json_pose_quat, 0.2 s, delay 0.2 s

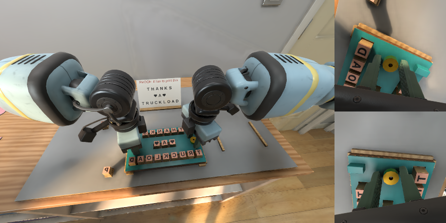R 426 -87 866, 0 0 -100, -91 -42 0, 31. L 405 102 867, 0 1 -100, 95 32 0, 31. Base. Head 0 47. Camera 220 0 1223, 68 0 -73, 0 -100 0
{"right": {"position": [0.426, -0.087, 0.866], "rotation": [0.002, -0.842, 0.540, -0.001], "gripper": 0.031}, "left": {"position": [0.405, 0.102, 0.867], "rotation": [0.005, -0.581, -0.814, -0.003], "gripper": 0.031}, "base": [0.000, 0.000, 0.000], "head": [0.000, 0.820]}

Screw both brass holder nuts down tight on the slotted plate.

{"right": {"position": [0.425, -0.087, 0.866], "rotation": [0.002, -0.967, 0.256, 0.000]}, "left": {"position": [0.406, 0.104, 0.867], "rotation": [0.005, -0.307, -0.952, -0.001]}, "head": [-0.002, 0.820]}
